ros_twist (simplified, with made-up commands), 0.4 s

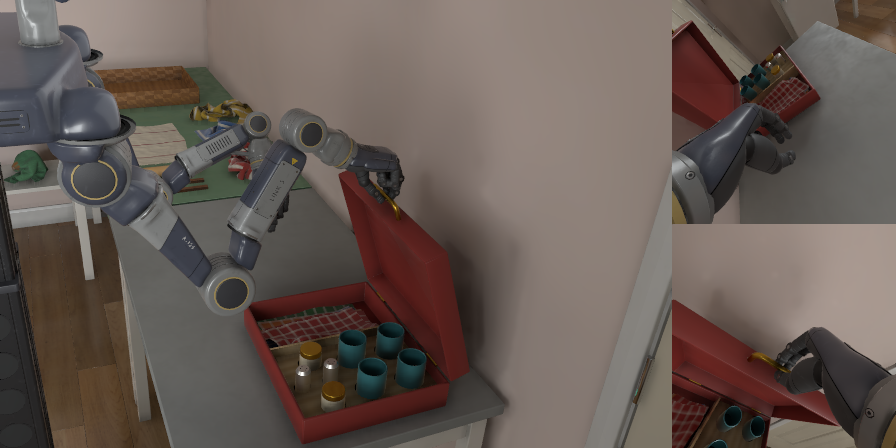R 605 -186 392, 35 0 -94, 94 0 35, 0, tips 15 38 124, 24 53 126, 6 52 126, -10 43 56, -22 42 51. L 477 166 167, 0 0 -100, 0 100 0, 18, tips 15 -30 124, 23 -63 125, 6 -64 125, -10 -40 66, -21 -39 60. Base. Camera 24 -1226 952, 37 80 -47, 92 -39 5

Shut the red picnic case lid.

right_twist: {linear: {x: -0.123, y: -0.001, z: -0.045}, angular: {x: 0.01, y: -0.23, z: -0.01}}
right_gripper: {position: 0.000}
right_thumb: {thumb_x: 0.000, thumb_y: 0.000, thumb_z: 0.000}
right_index: {index_x: 0.000, index_y: 0.000, index_z: 0.000}
right_middle: {middle_x: 0.000, middle_y: 0.000, middle_z: 0.000}
right_ring: {ring_x: 0.000, ring_y: 0.000, ring_z: 0.000}
right_little: {little_x: 0.000, little_y: 0.000, little_z: 0.000}
left_twist: {linear: {x: 0.000, y: 0.000, z: 0.000}, angular: {x: 0.00, y: 0.00, z: 0.00}}
left_gripper: {position: 0.018}
left_thumb: {thumb_x: 0.000, thumb_y: 0.000, thumb_z: 0.000}
left_index: {index_x: 0.000, index_y: 0.000, index_z: 0.000}
left_middle: {middle_x: 0.000, middle_y: 0.000, middle_z: 0.000}
left_ring: {ring_x: 0.000, ring_y: 0.000, ring_z: 0.000}
left_little: {little_x: 0.000, little_y: 0.000, little_z: 0.000}
cmd_vel: {linear: {x: 0.000, y: 0.000}, angular: {z: 0.000}}
